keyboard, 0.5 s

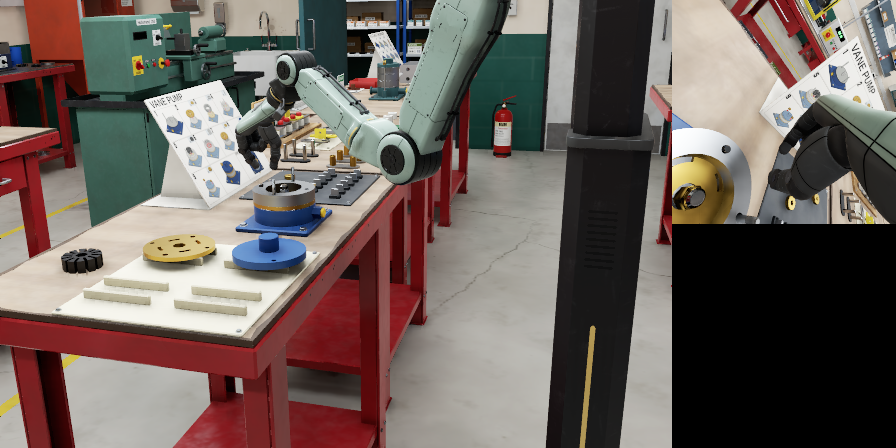R -178 372 1669, 13 94 31, -93 1 37, 13, tips 19 33 149, 21 79 150, 8 52 89, -14 48 80. Base. Camera 490, -1 30 95, 100 2 0

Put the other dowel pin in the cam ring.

> d4 f35 w117 e8 x1
